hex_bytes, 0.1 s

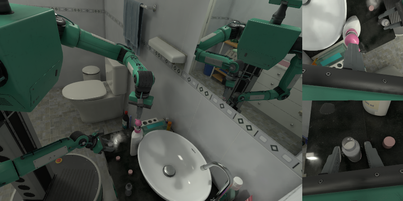R -141 810 601, 64 66 39, 51 1 -86, 48. L 9 557 608, -2 100 -7, -97 -1 23, 0. Base. Camera 852, 8 60 80, 99 -13 0

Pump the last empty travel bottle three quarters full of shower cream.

80482072B7EE7F0843906800800800800800800FFF800800800
